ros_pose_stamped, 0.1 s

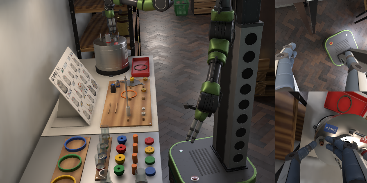R 496 -568 239, -1 4 -100, -19 98 4, 23, tips 0 -20 145, 12 20 147, -12 19 147. L 240 339 12, 21 -27 -94, -52 -84 12, 126, tips 0 75 145, 12 -74 147, -12 -74 147. Base. Camera 670 1498 868, -14 -87 -47, -98 19 -6
right_pose: {position: {x: 0.4955, y: -0.5676, z: 0.2387}, orientation: {x: 0.096, y: -0.995, z: -0.020, w: 0.002}}
right_gripper: {position: 0.0226}
right_thumb: {thumb_x: 0.0000, thumb_y: -0.0202, thumb_z: 0.1453}
right_index: {index_x: 0.0115, index_y: 0.0196, index_z: 0.1471}
right_middle: {middle_x: -0.0115, middle_y: 0.0195, middle_z: 0.1467}
left_pose: {position: {x: 0.2401, y: 0.3391, z: 0.0119}, orientation: {x: 0.950, y: -0.261, z: 0.140, w: 0.103}}
left_gripper: {position: 0.1261}
left_thumb: {thumb_x: 0.0000, thumb_y: 0.0752, thumb_z: 0.1454}
left_index: {index_x: 0.0115, index_y: -0.0741, index_z: 0.1465}
left_middle: {middle_x: -0.0115, middle_y: -0.0741, middle_z: 0.1465}
base: {forward: 0.0000, left: 0.0000, turn_left: 0.000}

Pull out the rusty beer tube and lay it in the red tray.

right_pose: {position: {x: 0.4955, y: -0.5676, z: 0.2323}, orientation: {x: 0.096, y: -0.995, z: -0.019, w: 0.002}}
right_gripper: {position: 0.0228}
right_thumb: {thumb_x: 0.0000, thumb_y: -0.0204, thumb_z: 0.1457}
right_index: {index_x: 0.0115, index_y: 0.0195, index_z: 0.1472}
right_middle: {middle_x: -0.0115, middle_y: 0.0192, middle_z: 0.1474}
left_pose: {position: {x: 0.2402, y: 0.3389, z: 0.0120}, orientation: {x: 0.950, y: -0.261, z: 0.140, w: 0.103}}
